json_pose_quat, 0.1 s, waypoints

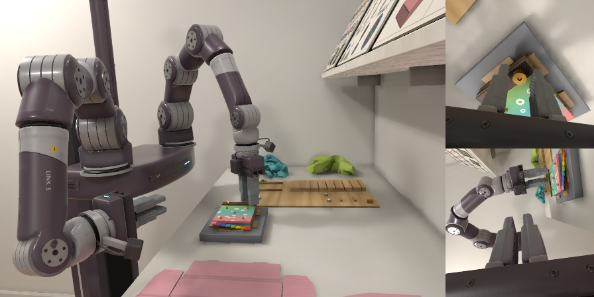R 291 -334 147, 26 97 2, 0 2 -100, 12. L 376 -6 61, 0 1 -100, 75 -66 0, 30. Base. Camera 658 -898 356, -36 92 -16, 93 36 -6
{"right": {"position": [0.291, -0.334, 0.147], "rotation": [0.707, -0.695, 0.092, -0.092], "gripper": 0.012}, "left": {"position": [0.376, -0.006, 0.061], "rotation": [0.003, -0.910, -0.414, -0.002], "gripper": 0.030}, "base": [0.000, 0.000, 0.000]}

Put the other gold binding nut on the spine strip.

{"right": {"position": [0.290, -0.334, 0.147], "rotation": [0.704, -0.698, 0.091, -0.092]}, "left": {"position": [0.385, 0.000, 0.082], "rotation": [0.005, -0.909, -0.417, 0.000]}}
